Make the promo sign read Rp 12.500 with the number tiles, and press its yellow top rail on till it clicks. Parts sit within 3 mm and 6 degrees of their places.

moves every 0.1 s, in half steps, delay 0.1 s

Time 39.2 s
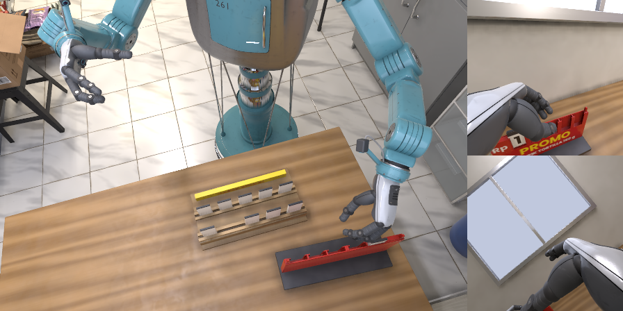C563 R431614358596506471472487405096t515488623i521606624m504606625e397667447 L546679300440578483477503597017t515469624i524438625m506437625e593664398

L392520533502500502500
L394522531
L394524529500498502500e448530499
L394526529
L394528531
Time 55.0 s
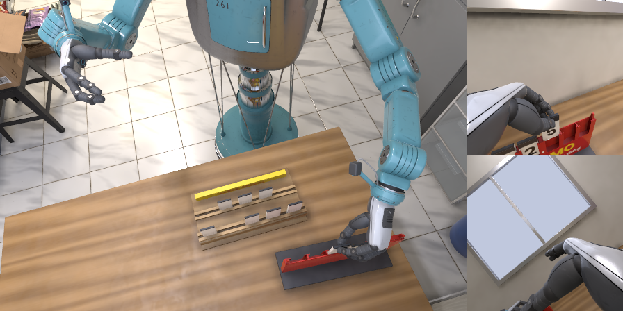C563 R431614358596506471472487405096t515488623i521606624m504606625e397667447 L546683289443580483479506598001t515461624i524445625m507445626e587659391

L500518500
L500536500
L500544500
L500540500t501491497i499505498m499505497
L500524500t500497499i500502499m500502499
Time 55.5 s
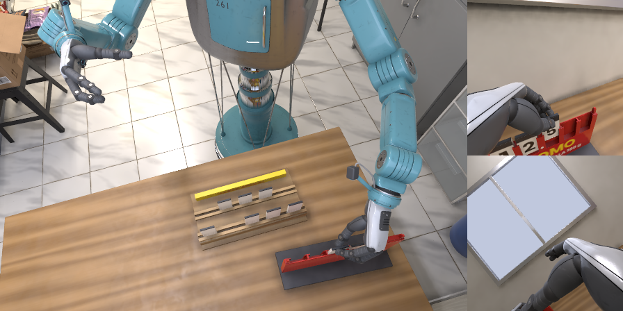C563 R431614358596506471472487405096t515488623i521606624m504606625e397667447 L546689289443580483479505598001t515461624i524445625m507445626e586661391

L500510500t500501500i500499500m500499500
Lt500501500i500499500m500498500
Lt500502500i500498500m500498500
Lt500502500i500497500m500498500
Lt500505500i500494500m500494500
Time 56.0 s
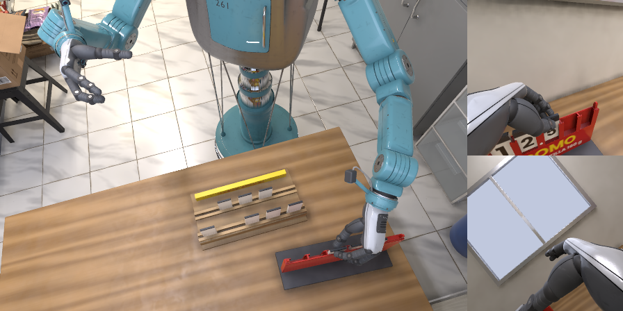C563 R431614358596506471472487405096t515488623i521606624m504606625e397667447 L546693289443580483479506598005t515464625i524443625m506443626e586662392

Li500496500
L500498500t500501500i500499500m500498500
L500482500t500502500i500498500m500498500
L498462502
L489444512500500502500
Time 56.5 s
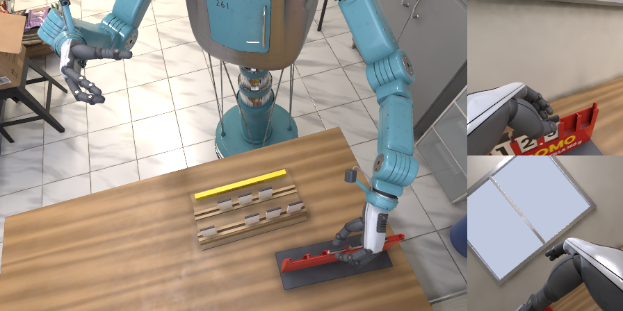C563 R431614358596506471472487405096t515488623i521606624m504606625e397667447 L546691289443580483479506598014t515467625i524439625m507439626e586662392

L475440523502498502500
L454474540504496502500
L437516555504496504500
L429540563506496506500
L429540563506496506500e493538528
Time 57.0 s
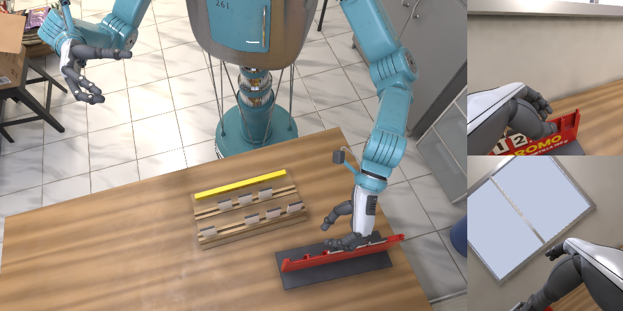C563 R431614358596506471472487405096t515488623i521606624m504606625e397667447 L537683297442579483476503597017t515469625i524437625m507437626e588663394

L431534559e491534526
L433530557502498502500
L437524553
L441522551
L454516540
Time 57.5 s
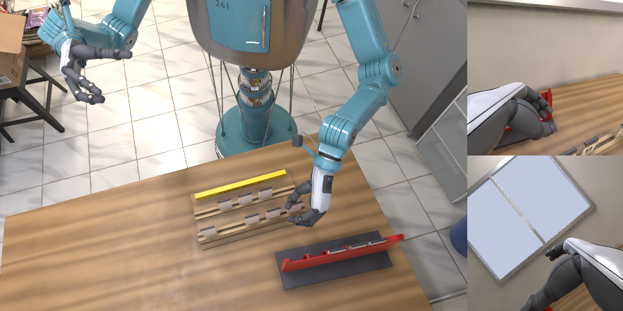C563 R431614358596506471472487405096t515488623i521606624m504606625e397667447 L519692313440578483473500596017t515469625i524437625m507437626e584673401

L469510529
L485506515
L494502506
hold
hold
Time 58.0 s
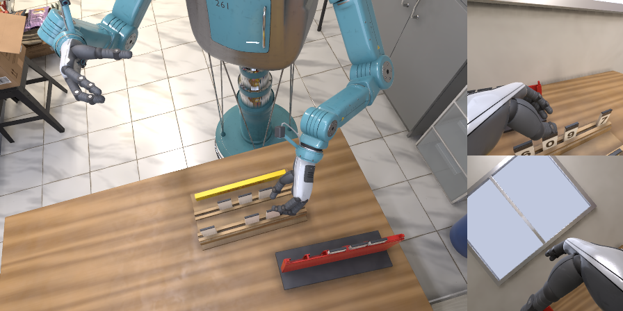C563 R431614358596506471472487405096t515488623i521606624m504606625e397667447 L511694319440578483474500596017t515469625i524437625m507437626e581677404

hold
L500514498
L500530498
L498544500
L498548500
L500546500
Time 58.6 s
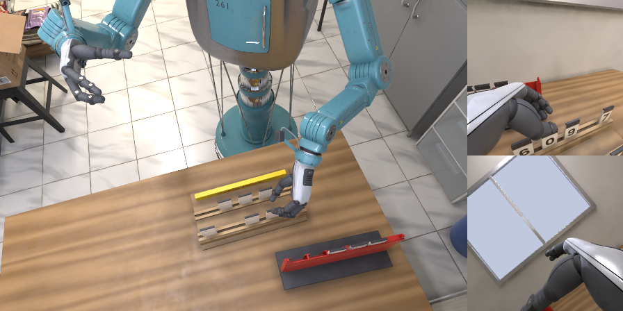C563 R431614358596506471472487405096t515488623i521606624m504606625e397667447 L511700319440578484474500596017t515469625i524437625m507437626e580678406

L500538498t500496500i500503500m500504500
L500530500t500493500i500505500m500506500
L500520500
L500512500t500494500i500505500m500506500
L500506500t500494500i500505500m500506500
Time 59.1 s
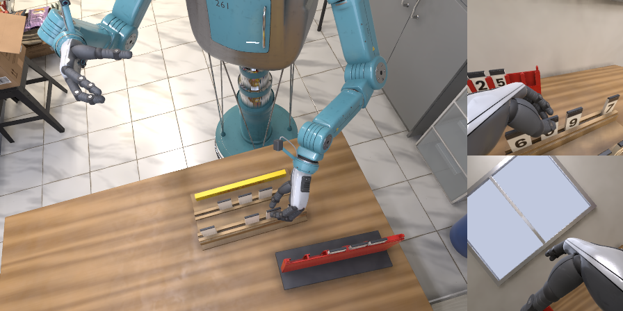C563 R431614358596506471472487405096t515488623i521606624m504606625e397667447 L511709319440578484474500596007t515464625i524441625m507442626e579681408

Lt500496500i500505500m500504500
Lt500497499i500503500m500502499
Lt500492497i499502499m499504498
Lt501487496i499504498m499506497
L500498500t501484494i498505497m499507496
L500484500t501485495
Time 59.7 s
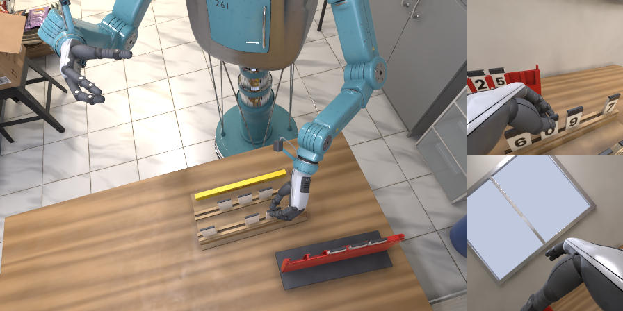C563 R431614358596506471472487405096t515488623i521606624m504606625e397667447 L511710319440578484474500596002t515462625i524444626m506445626e579681408

L500462500t501486495
L502434498i499506498e515478479
L504416494500502500500
L513406481
L524404467
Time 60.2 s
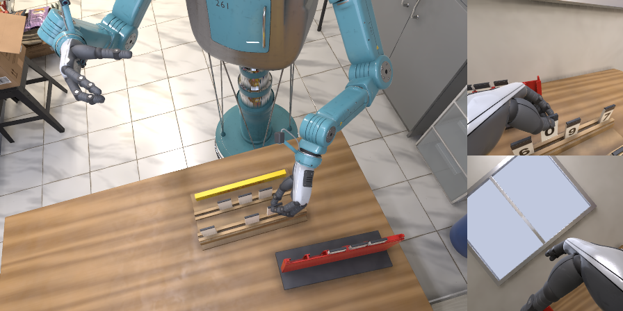C563 R431614358596506471472486405096t515488623i521606624m504606625e397667447 L512697318440578484474500597001t515460625i524444625m506445626e581677404

L536412452498502500500
L547426440496504500500
L555440431
L558454425498502500500
L558476425
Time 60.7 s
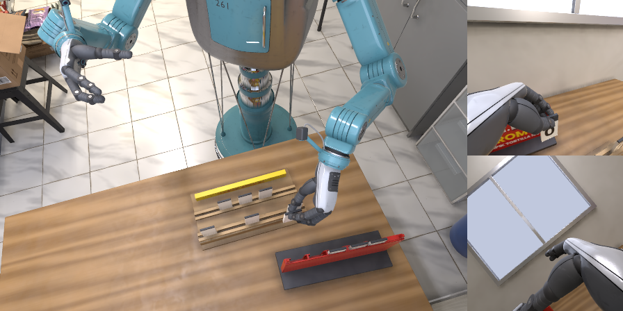C563 R431614358596506471472487405096t515488623i521606624m504606625e397667447 L522676305439578484476502597001t515460625i524444625m506445626e584666394

L551498430
L541510446
L528514465
L513510483
hold
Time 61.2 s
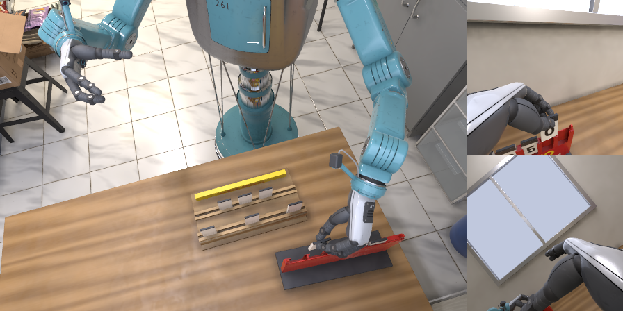C563 R431614358596506471472487405096t515488623i521606624m504606625e397667447 L534675289439578484477502597001t515460625i524444625m506445626e582659387

hold
hold
hold
L500512494498506498500
L501522488496510498500
